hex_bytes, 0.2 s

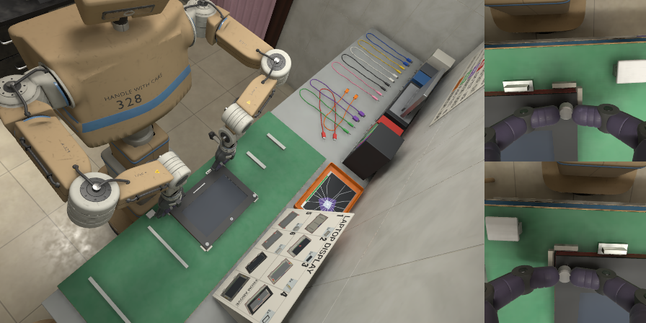R -43 982 344, 0 100 0, 66 0 75, 8, tips 0 -13 129, 0 11 130. L 127 983 533, 0 100 0, 66 0 75, 9, tips 0 14 129, 0 -12 130. Base. Camera 1012, 18 85 49, 98 -21 0

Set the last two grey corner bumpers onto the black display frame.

808805804800800800FFF800800800800800800805803807800800800FFF800800800800800800800800800
